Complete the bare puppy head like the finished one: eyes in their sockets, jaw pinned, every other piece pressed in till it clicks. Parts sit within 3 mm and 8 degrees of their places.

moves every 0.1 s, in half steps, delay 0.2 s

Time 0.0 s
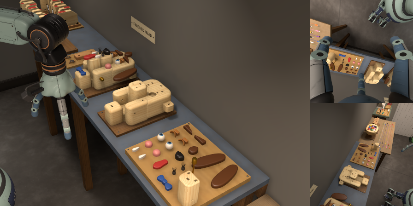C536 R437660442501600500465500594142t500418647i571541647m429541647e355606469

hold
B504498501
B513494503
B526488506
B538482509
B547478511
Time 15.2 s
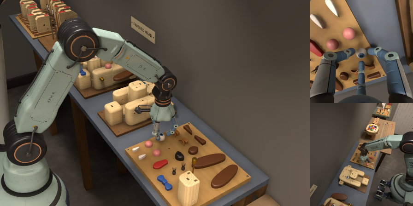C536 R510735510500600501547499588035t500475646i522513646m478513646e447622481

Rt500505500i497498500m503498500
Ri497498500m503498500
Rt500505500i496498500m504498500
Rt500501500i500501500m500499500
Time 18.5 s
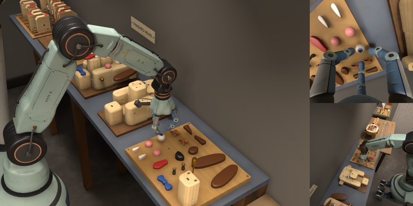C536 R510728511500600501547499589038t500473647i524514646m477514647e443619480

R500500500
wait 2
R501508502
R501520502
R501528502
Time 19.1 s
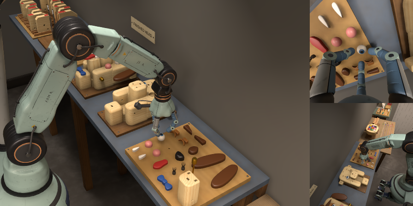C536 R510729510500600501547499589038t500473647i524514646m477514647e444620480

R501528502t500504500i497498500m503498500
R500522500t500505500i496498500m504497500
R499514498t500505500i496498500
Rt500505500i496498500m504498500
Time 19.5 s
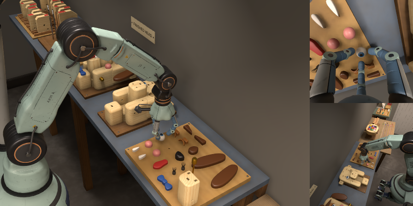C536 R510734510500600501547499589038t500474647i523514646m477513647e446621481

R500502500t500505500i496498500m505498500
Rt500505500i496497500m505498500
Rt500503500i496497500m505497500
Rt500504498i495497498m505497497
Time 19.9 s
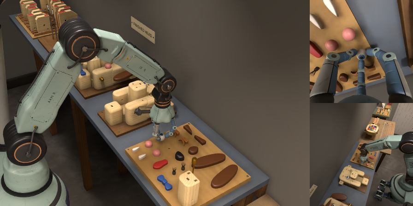C536 R510736510500600501547499588026t500480647i519511647m482511647e447622481

Rt500510495i488493493m512493493
Rt500515492i481490489m519489488
R500494500t500515492
R500484500t500511495i486493493m514492493
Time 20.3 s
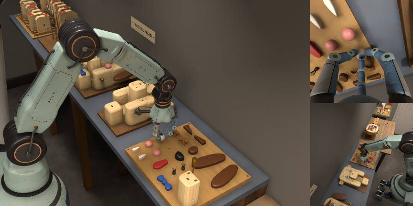C536 R510736510500600501547499588023t500482647i517510647m483510647e447622481

R501466502t500509496i488493494m512492494
R500450504
R496432517
R493416534
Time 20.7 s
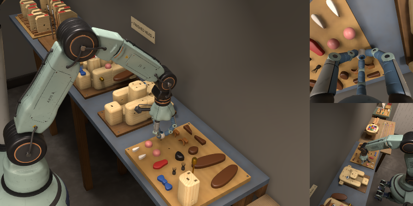C536 R510732510500600501547499589021t500483646i517510646m484510646e445621481

R489414551t500510495i486493493m513492493
R488418567t500512495i485492492m515490492
R486430578t500514493i483491490m517489490
R483440586500500500500i482491489
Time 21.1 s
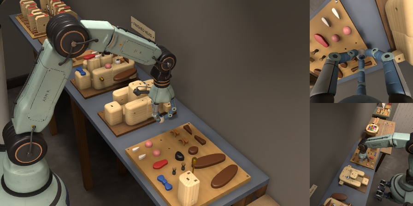C536 R509715517501600501547499588021t500482646i517509646m484510646e439617480

R483454595i482491490m518489490
R482468598
R482484598
R483502591
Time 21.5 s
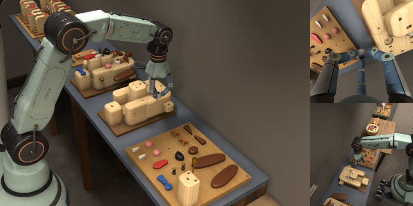C536 R505701536501600500547500588021t500483646i516510646m484509646e438618486

R489520568
R493534543t500513494i484491492m516490491
R495536519t500511495i486493493m514491492
R498530505t500509496i488494494m512492493
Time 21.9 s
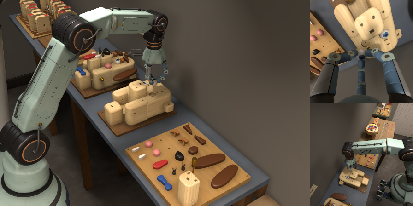C536 R502701555500600500547500589021t500483646i516510646m484509646e441624495

R500516500
R500506500
hold
hold
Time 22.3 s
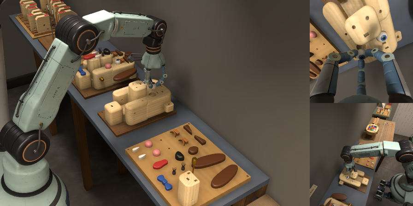C536 R502707558500600501547499588021t500482646i516510646m483509646e443626498

R499512498
R499526498
R502534499
R502532499
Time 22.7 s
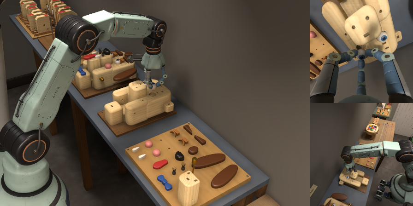C536 R502708558500600501547499588021t500482646i516510646m483509646e443626498

R499522498
R499510498
R500504500
R501504502
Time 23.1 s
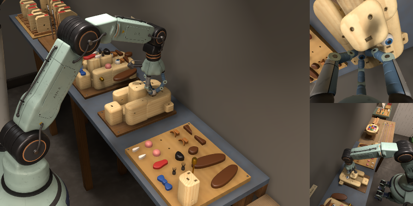C536 R502715557500600501547499588021t500482646i516510646m483509646e444627499

R501504502
R498504501
R500508500i488493494
R500510500
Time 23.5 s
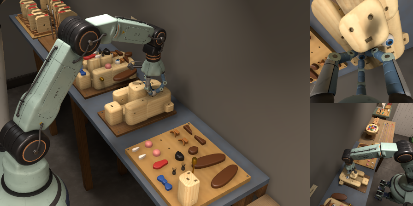C536 R502716558500600501547499588021t500482646i517510646m483509646e444627499

R500508500
hold
Rt500511495i487493493m513492493
Rt500510496i488494494m512493494
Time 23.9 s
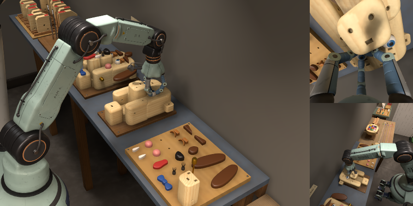C536 R502717558500600501547499588021t500482646i517509646m484509646e444627499

Rt500508497i491495496m509494496
R500500500t500503499i497498499m503498499
Rt500499500i501501500m499500500
R500498500t500497500i503502500m497502500
Rt500496500
Ri502501500
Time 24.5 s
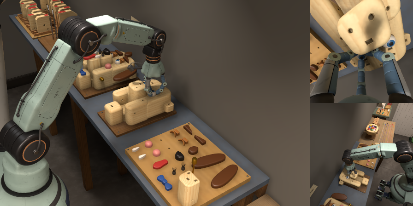C536 R502717558500600501547499588023t500481647i518510646m483510647e444627499

R502498499
R502490499t500498500m499501500
R499478498
R500462496
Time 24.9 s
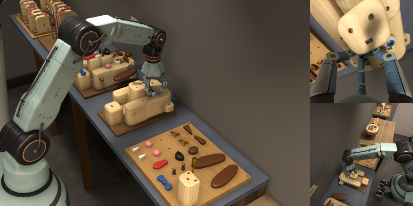C536 R502717557500600501547499588029t500477647i520511646m480511646e444627499

R503448488t500494500i505503500m495503500
R510442463500496500500t500483500i516509500m484509500
R515444439500494500500t500482500i517510500m484509500
R518450422500492500500
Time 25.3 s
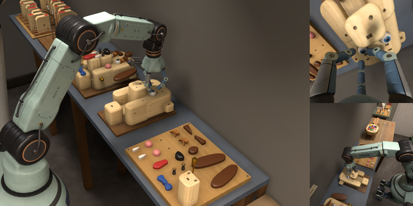C536 R502709556501600501546499589033t500475647i521512646m479512646e442625497

R522456412498488501500i506504500
R523462404498486501500
R523468403500488500500m499501500
R523472403500488500500
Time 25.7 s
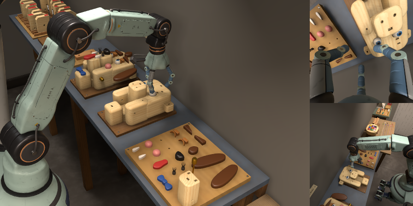C536 R506698540500600501540499592068t500458647i537521646m464521646e439619487

R526476399497486499500
R525480402497486499500
R524484400498488501500
R524486400498488501500
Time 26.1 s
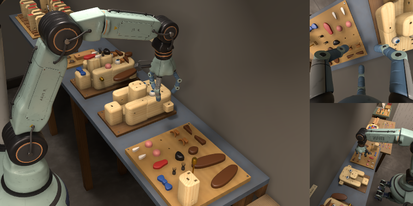C536 R510691518501600501531499595069t500457647i537521646m463521646e435615477

R526490399498488501500
R526492399497488499500
R525496397497486499500
R524500400500486500500
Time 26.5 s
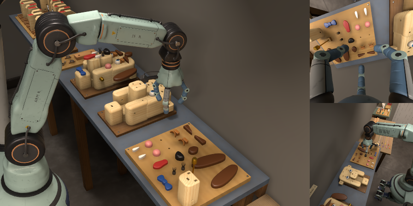C536 R515688496500600501521499598069t500457647i537521646m463521646e433613471

R525502402500488500500
R526506399497488499500
R525512397497488499500
R524518400497488499500
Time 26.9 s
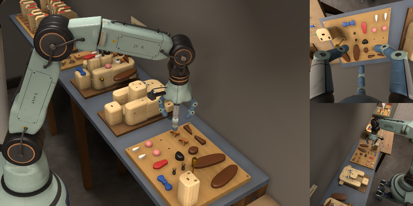C536 R520688473501600501511499599069t500457647i537521647m463521646e435613466

R525524402497488499500
R521536410500488500500
R519544419500490500500
R514550442497494499500
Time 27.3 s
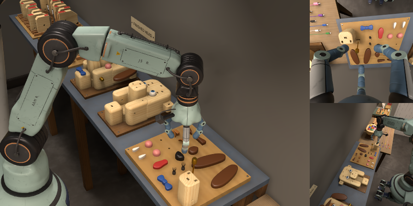C536 R525692451501600500502500600069t500457647i537521647m463521646e441615461

R509552466
R504542485
R501528497500500500500
R499514503
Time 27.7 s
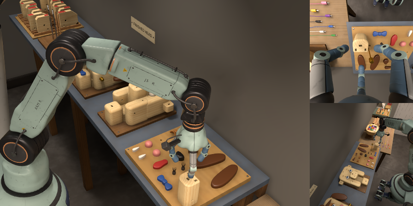C536 R528702437501600500497500600069t500457647i537521647m463521646e447619456

hold
R500500500
hold
R500504500
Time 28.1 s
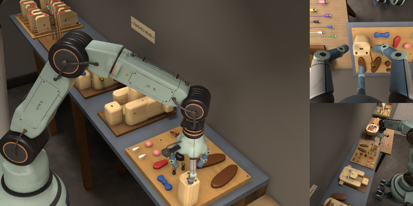C536 R528706437501600500497500600069t500457647i537521647m463521646e448619456

R498518501500498500500
R499534503
R501544502
R500546500t500505500i496497500m504497500
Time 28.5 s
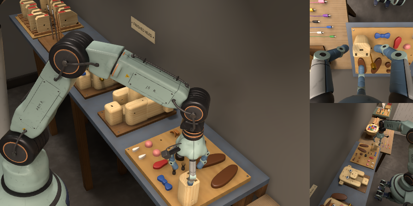C536 R528709437501600500496500600069t500457647i537521647m463521646e448619456

R500530500
R500514500t500505500
R500506500t500505500i496498500m504498500
Rt500505500i496498500m504498500
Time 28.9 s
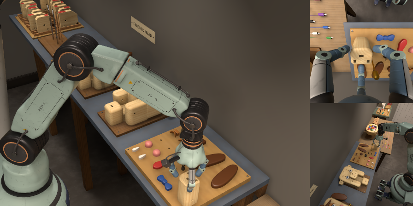C536 R529717437501600500496500600062t500461647i534519647m466519647e451621456

Rt500505500i496498500m504498500
Rt500501500i499500500m501500500
Rt500506498i493496498m507496498
Rt500512496i485491495m515491495
Rt500516494i479488492m520488492
hold
Rt500515495
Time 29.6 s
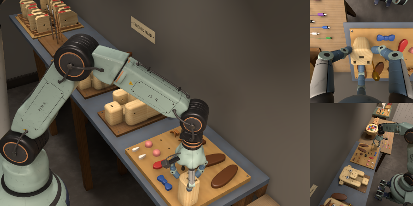C536 R529717437501600500496500600053t500466646i530518646m470518646e451621456

R498496501i481489493
R496492500
R489492500m520489493
R486496502
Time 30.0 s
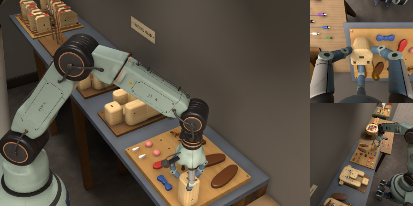C536 R528717437501600500496500600052t500467646i530518646m470517646e451621456

R487502501
R494506501
R500504500
hold
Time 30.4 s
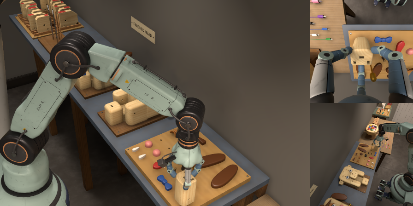C536 R526717437501600500496500600052t500467646i530517646m470518646e449620456

R500500500
hold
R500500500t500511497i486491495m515491495
Rt500504499i495497499m505497499
Rt500499500i501501500m499501500
Rt500497500i503502500m497502500
Rt500495500i504503500m496503500
Rt500487500i510506500m490506500
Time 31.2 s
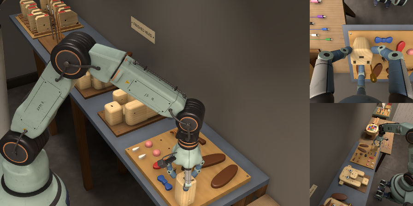C536 R526717437501600500496500600055t500466646i531518647m469518647e449620456

Rt500489500i509505500m492505500
Ri506503500m494503500
Rt500498500m498501500
hold
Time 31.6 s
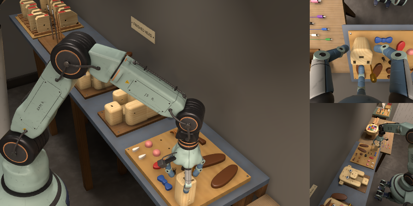C536 R526717437501600500496500600074t500455646i538523647m461523647e449620456

hold
R500498500
R500496500
R500488500
R500480500
R500474500500502500500
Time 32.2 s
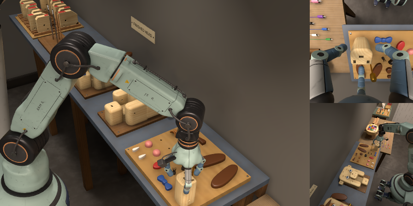C536 R526717437501600500496500600078t500453646i540523647m459524647e449620456

R501476502500506500500
R503484501500512500500
R503492501500520500500
R500494500500528500500
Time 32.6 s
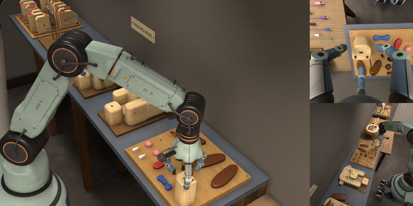C536 R526711438501600500499500600078t500453646i540523647m459524647e447619456

R500494500500534500500
R501494502500536500500
R503494501500534500500
R503494501500534500500
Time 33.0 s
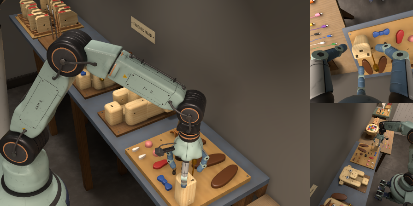C536 R526710438501600500522500598078t500453646i540523647m459524647e447619456

R501496502500536500500
R501494502500536500500
R503494501500534500500
R503494501500534500500
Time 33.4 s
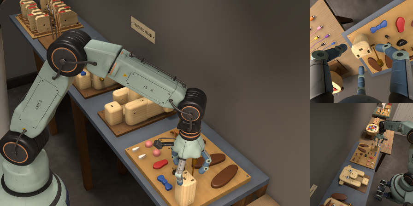C536 R527709438501600500547500588078t500453646i540523647m459524647e447619457

R501494502500534500500
R501494502500536500500
R503494501500534500500
R502496499500530500500
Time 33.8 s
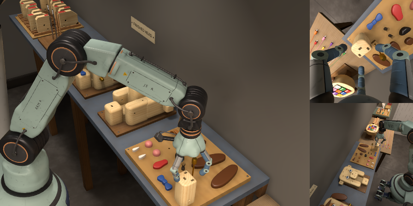C536 R527707438501600500569499573078t500453646i540523647m459524647e446618457

R502498499500524500500
R500498500500518500500
R501498502500510500500
R500498500500504500500
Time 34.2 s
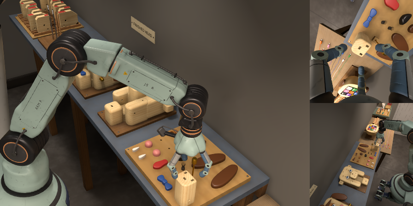C536 R527707438501600500583499556078t500453646i540523647m459524647e447619457

R500500500
hold
hold
R500518500
R500534500502502499500
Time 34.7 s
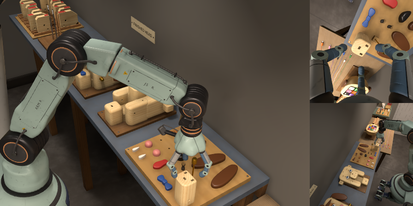C536 R527706439501600500584499554078t500453646i540523647m459524647e447619457

R503544501
R503544501t500505500i496497500m504497500
R500534500
R498516501t500505500i496497500m504497500
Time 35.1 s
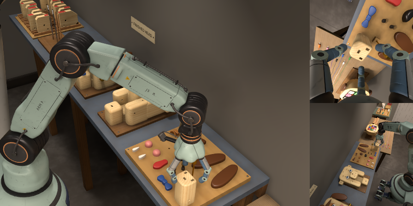C536 R528714439501600501585499553078t500453646i540523647m459523647e448620456

R498506501t500505500i496498500m504498500
Rt500505500i496498500m505498500
Rt500505500i495498500m505498500
Rt500505500i495498500m500501500
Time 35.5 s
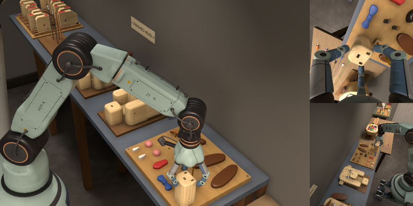C536 R528717439501600501585499553066t500459646i536520647m464520647e450621456

Rt500501500i498499500m502499500
Rt500508498i488493497m512493497
Rt500516495i478487492m524486492
Rt500522492i471483487m530483487
R500498500i472485488m529484488
R500490500m528485488
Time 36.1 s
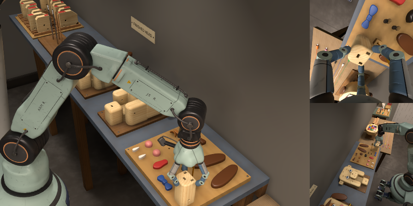C536 R528717439501600501585499553059t500464646i533518647m466519647e450621456

R500480500
R499464503
R496450511
R485438531
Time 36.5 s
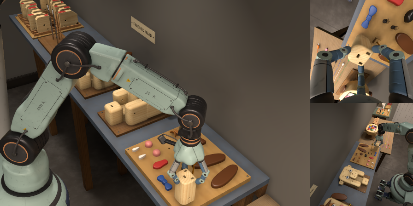C536 R527714439501600501585499553059t500464646i533518646m467518646e449620456

R472432551
R464436568
R460444577
R457452582501500502500
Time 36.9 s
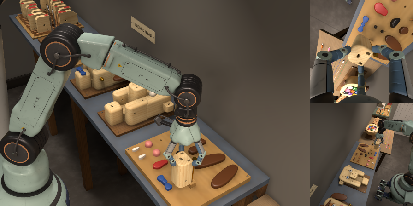C536 R523701447502600500585498553059t500464646i533518646m467518646e442616459

R457456587
R456460589
R454464590
R453468593
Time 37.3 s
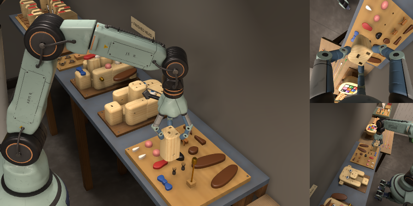C536 R514690466501600500585499553059t500464646i533518646m467518646e430611464

R454470590
R455474592
R454476594t500520493i471486488m529486488
R453480593
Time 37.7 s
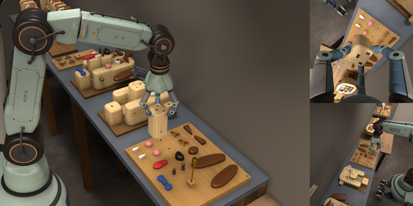C536 R504684486501600500585499553059t500464646i533518646m467518646e421609467

R453482593
R453486597
R455488596
R452492595
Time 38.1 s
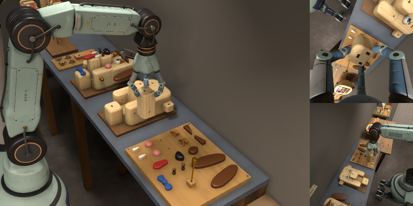C536 R494679507501600500585499553059t500464646i533518646m467519646e417608468

R451498596
R451504598
R454510594
R457520591
